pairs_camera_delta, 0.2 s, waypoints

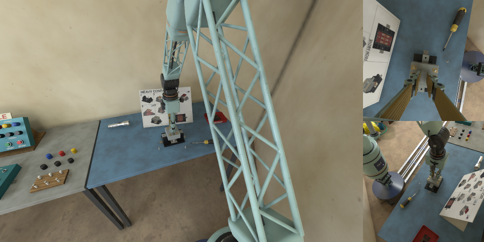R -64 48 930, 0 79 62, 32 58 -75, 21. Base. Head -20 38. Camera 725, 0 -79 -61

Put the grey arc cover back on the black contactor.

position x=+0 y=+0 z=+0 rotation rx=-0.3 ry=-0.5 rz=-0.7 grip=+19 | base forward=+0 left=+0 turn_left=+0.0 | head pan=-0.7 tilt=+0.0
